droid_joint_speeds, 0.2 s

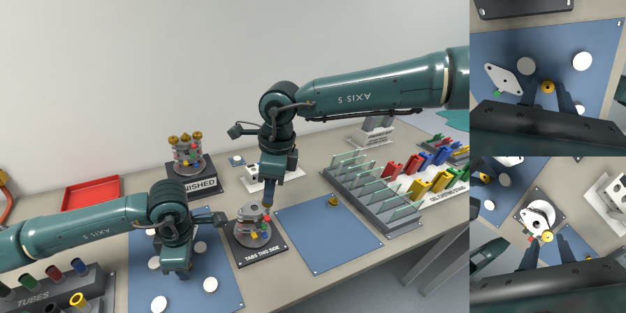R joints 113 22 -118 95 -68 71 166, 464 -79 144, -1 0 -100, 98 -22 -1, 35. L joints 56 35 -75 116 -117 97 168, 366 108 14, 0 0 -100, -100 -4 0, 36. Torso joints 367. Base. Head 0 37. Camera 116 0 505, 80 0 -60, -1 -100 0

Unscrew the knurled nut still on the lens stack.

[0.00, 0.00, 0.00, 0.00, 0.00, 0.00, 0.00, 0.68, 0.02, 0.00, 0.01, 0.01, 0.02, 0.02, 0.01, 0.67, 0.000, 0.000, 0.000, 0.00, 0.00, 0.00]
